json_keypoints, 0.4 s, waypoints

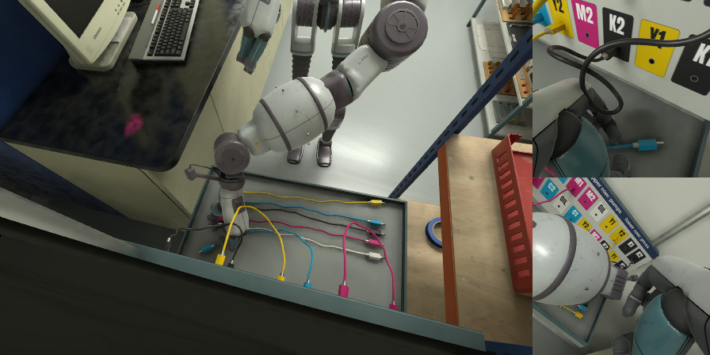R 517 -170 1133, 5 -31 -95, 99 -9 8, 17, tips 24 32 134, 25 84 135, 9 54 93. L 847 -245 830, 22 -49 -84, -72 -67 20, 6, tips 24 -39 134, 26 -77 135, 9 -54 93. Base. Camera 1015 -30 1539, -45 -14 -88, -15 99 -7
{"right": {"points": [512.0, -133.1, 1247.1, 499.3, -168.7, 1131.7, 535.5, -172.1, 1134.6], "thumb": [23.9, 32.3, 133.5], "index": [25.4, 84.2, 135.3], "middle": [8.8, 54.3, 92.6]}, "left": {"points": [820.4, -185.7, 931.3, 837.3, -253.5, 832.9, 856.0, -236.2, 827.6], "thumb": [24.4, -39.2, 133.7], "index": [26.3, -76.9, 135.0], "middle": [8.6, -54.5, 93.1]}, "base": [0.0, 0.0, 0.000]}

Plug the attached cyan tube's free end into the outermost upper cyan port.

{"right": {"points": [511.9, -133.3, 1246.9, 499.1, -168.9, 1131.6, 535.5, -172.3, 1134.4], "thumb": [24.1, 31.6, 133.8], "index": [25.0, 84.8, 135.9], "middle": [8.8, 54.0, 92.0]}, "left": {"points": [839.3, -184.6, 901.9, 856.6, -252.6, 803.6, 875.5, -234.6, 798.1], "thumb": [24.4, -38.3, 133.9], "index": [26.0, -76.9, 134.9], "middle": [8.6, -54.9, 93.0]}, "base": [0.1, 0.0, 0.000]}
